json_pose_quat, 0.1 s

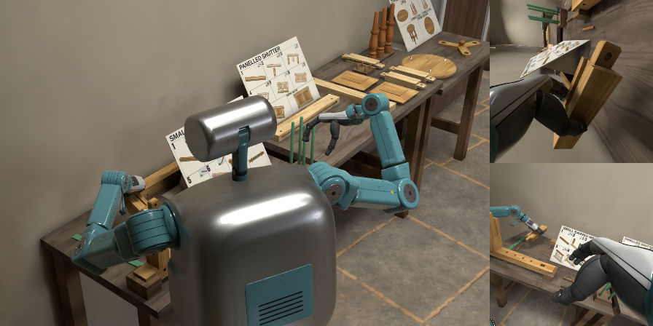R 364 -400 352, -1 47 -88, 93 33 16, 74, tips 15 2 124, 22 91 125, 4 91 126. L 673 134 132, 64 17 -75, -29 96 -2, 51, tips 15 -14 124, 21 -78 125, 4 -81 125. Base. Camera -1162 591 1387, 77 -37 -52, -44 -90 0
{"right": {"position": [0.364, -0.400, 0.352], "rotation": [0.140, -0.545, -0.803, -0.195], "gripper": 0.074, "thumb": [0.015, 0.002, 0.124], "index": [0.022, 0.091, 0.125], "middle": [0.004, 0.091, 0.126]}, "left": {"position": [0.673, 0.134, 0.132], "rotation": [0.350, -0.140, 0.925, 0.041], "gripper": 0.051, "thumb": [0.015, -0.014, 0.124], "index": [0.021, -0.078, 0.125], "middle": [0.004, -0.081, 0.125]}, "base": [0.000, 0.000, 0.000]}

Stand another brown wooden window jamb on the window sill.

{"left": {"position": [0.672, 0.130, 0.162], "rotation": [0.379, -0.069, 0.919, 0.086], "gripper": 0.036, "thumb": [0.017, -0.045, 0.117], "index": [0.020, -0.058, 0.121], "middle": [0.004, -0.070, 0.122]}}
